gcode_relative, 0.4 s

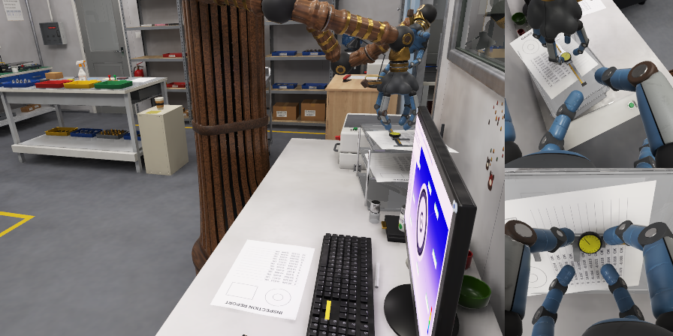R 657 296 276, 2 2 -100, -15 99 2, 58, tips 0 -39 178, 39 0 179, 0 39 179, -43 0 180. L 501 465 464, 29 -77 -57, -53 -63 57, 30, tips 0 24 179, 146 0 158, 0 -25 179, -146 0 158. Camera 1576 -742 642, -83 42 -37, 47 88 -4

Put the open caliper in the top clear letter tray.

T1 G91 G1 X-8.7 Y-9.1 Z36.7 A9.5 B-9.9 C-0.9 S58.2
T2 G91 G1 X-0.4 Y-0.4 Z0.3 A0.0 B0.0 C0.0 S29.9
